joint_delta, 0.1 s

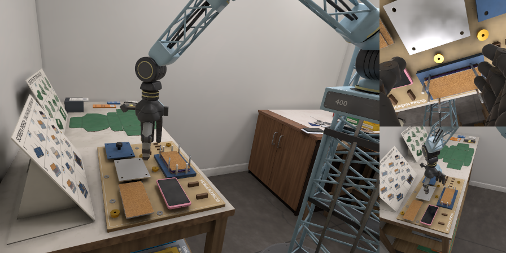R joints 25 59 -19 85 24 41 69, 657 -469 117, -2 -1 -100, -55 -83 2, 120, tips 0 -73 176, 30 70 178, 0 70 178, -30 70 178. Torso joints 714. Camera 1022 241 472, -58 -75 -32, -81 58 9

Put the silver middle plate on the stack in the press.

R474528460467548525646501t500500500i500500500m500500500r500500500
